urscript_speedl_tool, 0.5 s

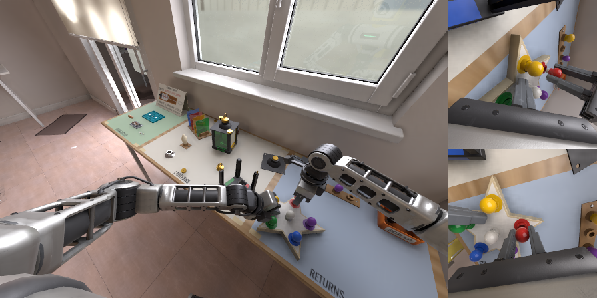R 267 492 275, 0 100 0, 61 0 79, 26. L 182 517 238, 71 69 14, 68 -73 7, 0. Base. Camera 556, 0 68 74, 100 0 0

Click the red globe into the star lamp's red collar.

speedl(in_tool([0.000, -0.001, 0.040, 0.00, 0.00, 0.00]), a=5) # right
rq_move(254) # right
speedl(in_tool([0.000, 0.000, 0.000, 0.00, 0.00, 0.00]), a=5) # left
rq_move(255) # left
set_base([0.000, 0.000, 0.000])
